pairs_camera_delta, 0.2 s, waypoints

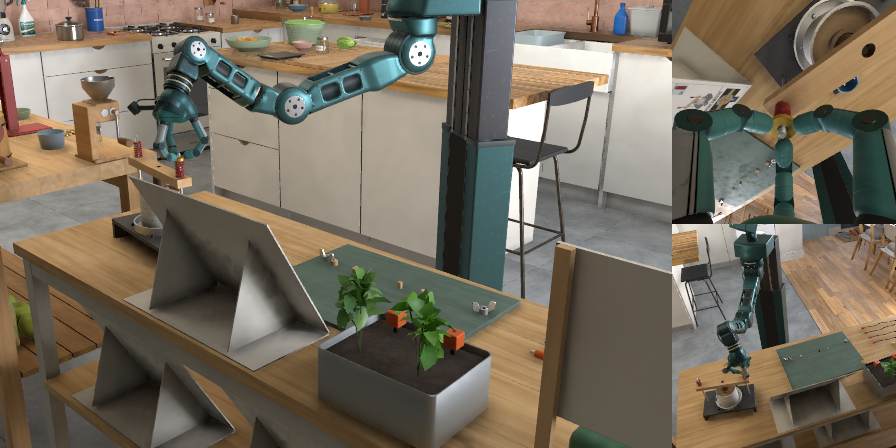R -356 -146 1772, 1 94 33, 48 -30 83, 22, tips 0 -21 135, 16 9 136, -16 9 135. Base. Camera 713, 0 -94 -34

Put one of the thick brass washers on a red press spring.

position x=+0 y=+1 z=+0 grip=-3 thumb thumb_x=+0 thumb_y=+0 thumb_z=+1 index index_x=-1 index_y=+0 index_z=+0 middle middle_x=+0 middle_y=+0 middle_z=+1 | base forward=+0 left=+0 turn_left=+0.0
